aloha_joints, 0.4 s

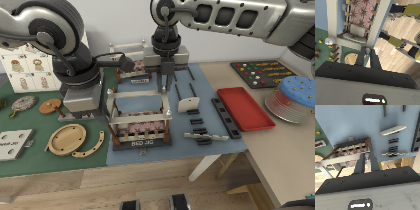R joints 97 26 -88 99 -82 94 74, 422 -64 177, 0 0 -100, 0 -100 0, 16. L joints 121 36 -110 126 -70 76 -3, 324 107 177, 0 0 -100, -100 -8 0, 16. Torso joints 373. Base. Head -6 49. Camera 118 -9 443, 66 -7 -75, -11 -99 0
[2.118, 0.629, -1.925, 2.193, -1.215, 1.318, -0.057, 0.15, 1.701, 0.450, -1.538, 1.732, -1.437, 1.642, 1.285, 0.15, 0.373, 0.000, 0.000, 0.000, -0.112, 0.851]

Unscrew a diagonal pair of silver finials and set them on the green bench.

[2.208, 0.601, -2.021, 2.192, -1.164, 1.242, 0.809, 0.00, 1.669, 0.449, -1.497, 1.732, -1.461, 1.671, 0.387, 0.00, 0.373, 0.000, 0.000, 0.000, -0.112, 0.850]
